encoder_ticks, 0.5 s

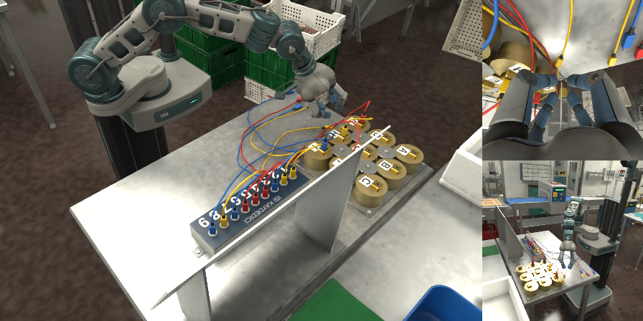R joints 67 -111 45 68 -11 35 -54, 531 323 84, 26 48 -84, -36 85 38, 31, tips 0 -25 157, 24 0 158, 0 25 157, -25 0 157. Torso joints 561. Base. Camera 1009 -427 717, -53 46 -71, 66 75 -1
2812,780,2562,2821,1919,2442,1431,31,0,-25,157,24,0,158,0,25,157,-25,0,157,561,0,0,2048

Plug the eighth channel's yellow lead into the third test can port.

2866,752,2587,2827,1910,2369,1437,31,0,-24,157,25,0,158,0,25,158,-25,0,158,561,0,0,2048
